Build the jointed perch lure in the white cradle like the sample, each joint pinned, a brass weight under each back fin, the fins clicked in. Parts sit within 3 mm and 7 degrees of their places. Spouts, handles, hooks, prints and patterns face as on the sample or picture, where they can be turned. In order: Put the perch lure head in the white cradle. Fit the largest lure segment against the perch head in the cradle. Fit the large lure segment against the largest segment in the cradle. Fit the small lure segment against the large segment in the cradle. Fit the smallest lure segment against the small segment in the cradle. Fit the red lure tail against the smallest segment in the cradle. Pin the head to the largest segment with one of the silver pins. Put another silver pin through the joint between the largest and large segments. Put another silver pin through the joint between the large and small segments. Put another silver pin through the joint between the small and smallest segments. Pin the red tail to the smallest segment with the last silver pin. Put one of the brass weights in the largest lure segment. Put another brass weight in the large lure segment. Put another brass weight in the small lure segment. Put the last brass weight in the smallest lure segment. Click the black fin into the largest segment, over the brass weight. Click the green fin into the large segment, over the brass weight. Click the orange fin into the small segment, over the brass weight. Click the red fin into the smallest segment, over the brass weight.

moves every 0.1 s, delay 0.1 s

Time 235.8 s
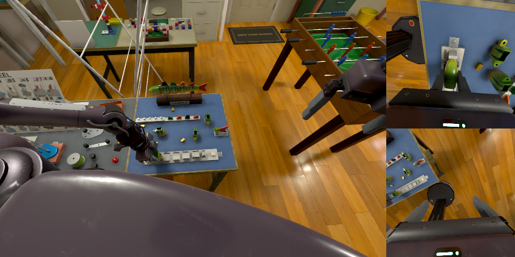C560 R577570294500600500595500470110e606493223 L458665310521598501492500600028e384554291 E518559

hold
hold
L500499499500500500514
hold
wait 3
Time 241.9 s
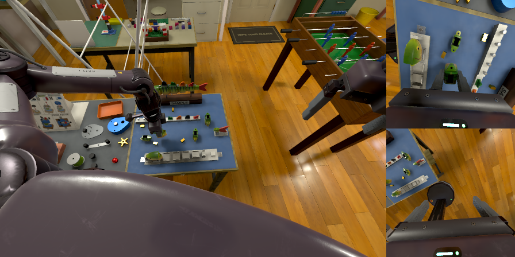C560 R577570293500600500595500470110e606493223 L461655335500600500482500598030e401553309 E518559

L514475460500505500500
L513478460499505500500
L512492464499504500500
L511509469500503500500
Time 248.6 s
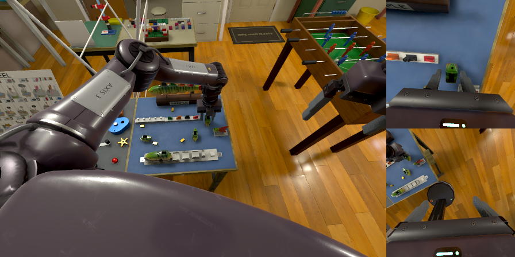C560 R577570293500600500595500470110e606493222 L518666362500600499600500505045e466557323 E518559

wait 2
L499499499500500500460
L499499499500500500460
L499499499500500500460
hold
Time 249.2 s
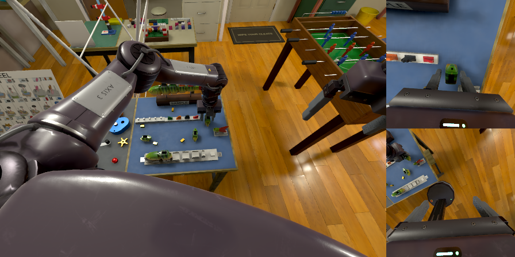C560 R577570293500600500595500470110e606493222 L518666362500600499600500505045e466558323 E518559

L499499499500500500468
hold
hold
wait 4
L498492498
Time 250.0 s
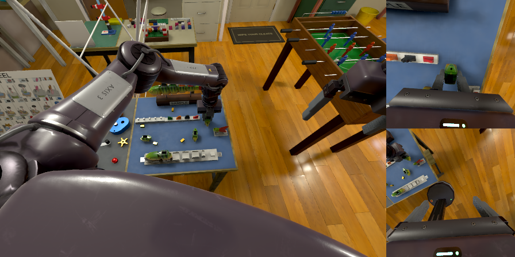C560 R577570293500600500595500470110e606493222 L518666362500600499600500505028e466558323 E518559

L497482497501498499500
L491471490500491500500
L484465480500483500500
L476471470500474500500e460483506
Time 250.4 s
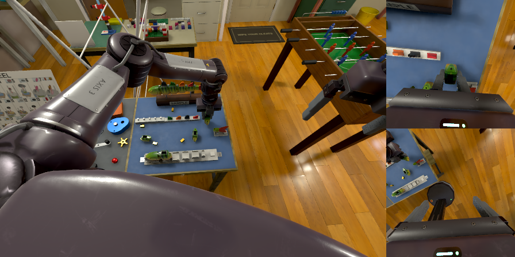C560 R577570293500600500595500470110e605493222 L516659360500600500599500511028e461553325 E518559

L470481462499466500500
L467492458499463500500
L467500457499462500500
L467505457499461500500
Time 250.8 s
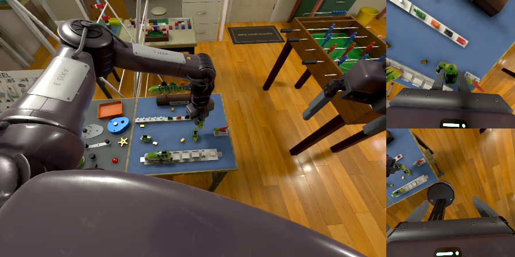C560 R577570293500600500595500470110e606493222 L507650347500600500587499550028e440549326 E518559

L468507458500462500500e466510492
L468508457500462501500e469509491
L468509458499462501500e469512489
L472509462499466500500e474510489
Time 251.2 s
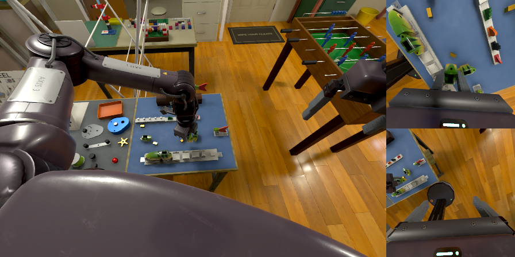C560 R577570293500600500595500470110e606493223 L491653326500600501539499592028e424554322 E518559

L477509469500472500500
L484508479500481500500
L491506488499489500500
L496504494
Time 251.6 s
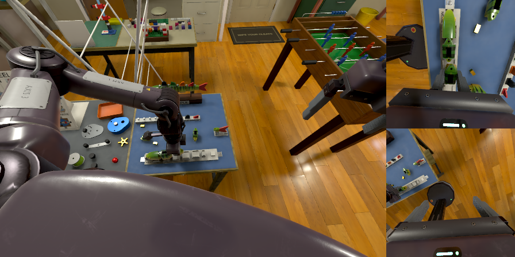C560 R577570294500600500595500470110e606493223 L481657313500600500497500600028e414557318 E518559

L499502498500499500500
hold
L500500499
hold
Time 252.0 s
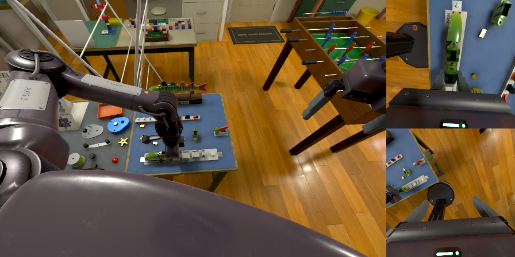C560 R577570294500600500595500470110e606493223 L480658312500600500493500600028e413558317 E518559

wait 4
L501499500
hold
hold
hold
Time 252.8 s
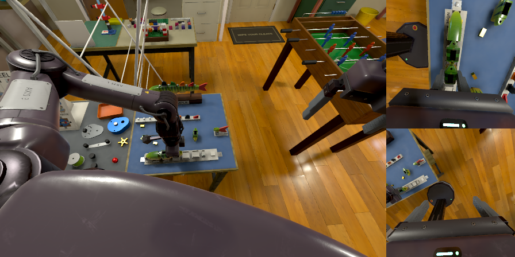C560 R577570294500600500595500470110e606493223 L480658312500600500493500600028e414558318 E518559

L499502499
L498506500
L497507500
L498507499
L499506499
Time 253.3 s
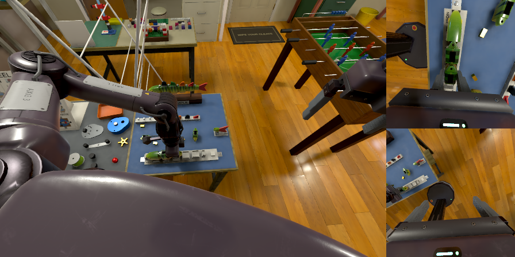C560 R577570294500600500595500470110e606493223 L480660312500600500493500600028e413559317 E518559

L500504499
hold
L500500499
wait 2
L500500499500499500512
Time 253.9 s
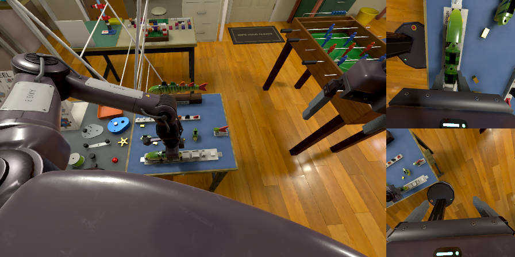C560 R577570294500600500595500470110e606493223 L480662312500600500493500600028e414560317 E518559

hold
hold
hold
hold
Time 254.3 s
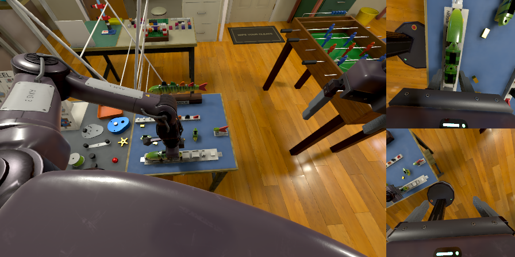C560 R577570294500600500595500470110e606493223 L480663312500600500492500600040e414560317 E518559

hold
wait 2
L499492499
L500484500
L500477500500501500500
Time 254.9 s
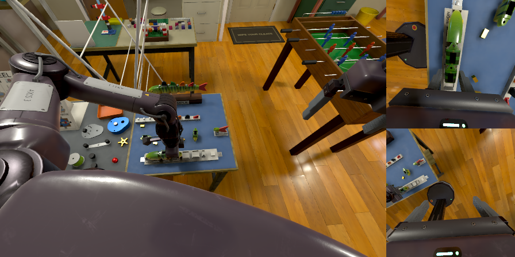C560 R577570294500600500595500470110e606493223 L480660312500600500492500600040e413560317 E518559

L501473501500505500500
L508478509500517500500
L514488516500530500500e515488509
L517497519500536500500
